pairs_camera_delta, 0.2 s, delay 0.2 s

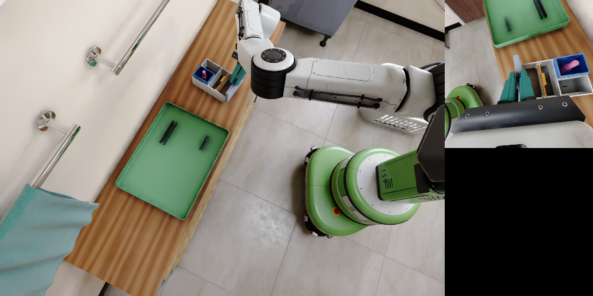R 49 -249 951, -40 73 55, -83 -54 12, 11. Base. Camera 937, 6 -30 -95

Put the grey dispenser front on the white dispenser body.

position x=-1 y=+3 z=+8 rotation rx=+0.5 ry=+0.2 rz=+0.4 grip=-3 | base forward=+0 left=+0 turn_left=+0.0
